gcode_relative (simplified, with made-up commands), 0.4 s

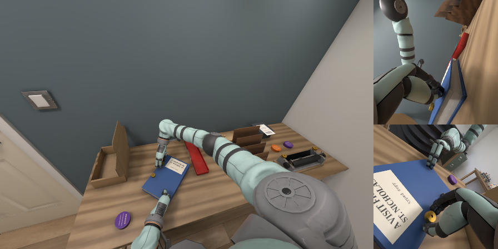R 511 -212 45, 0 1 -100, -57 82 0, 28, tips 13 19 105, 20 59 105, 5 60 105. L 354 -143 40, 63 -29 -72, -33 73 -59, 0, tips 11 -39 102, 18 -43 106, 3 -42 106. Base. Camera 109 -52 645, 62 -49 -61, -59 -81 5

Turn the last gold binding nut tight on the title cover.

T1 G91 G1 X-0.2 Y-0.4 Z0.0 A0.0 B0.0 C0.0 S18.6
T1 M100 (thumb) -0.6 6.8 0.3
T1 M100 (index) 0.0 -4.1 0.0
T1 M100 (middle) 0.0 -4.2 0.0
